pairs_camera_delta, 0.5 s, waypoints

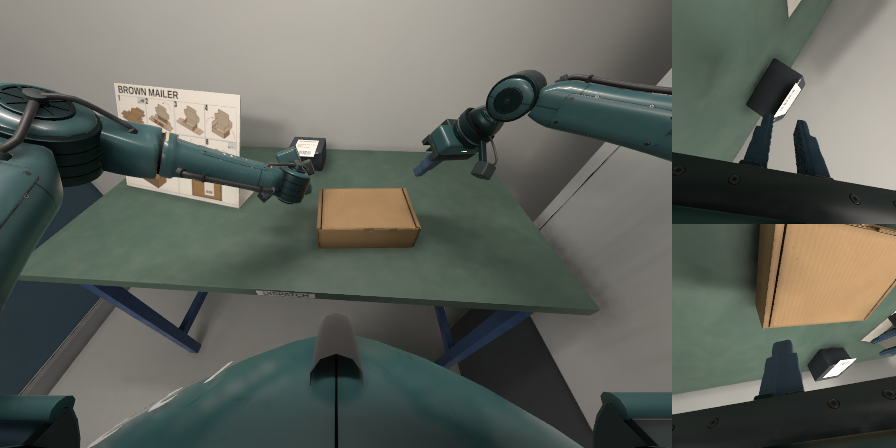R 196 -125 521, -36 33 87, -89 15 -43, 0. L -108 -165 628, -10 -42 90, -31 -85 -43, 24. Base. Head 0 46. Camera 446, 0 -70 -72

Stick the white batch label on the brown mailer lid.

R: position x=+0 y=+0 z=+0 | L: position x=-17 y=-47 z=+86 rotation rx=+18.2 ry=+2.6 rz=+24.7 | base forward=+0 left=+0 turn_left=+0.0
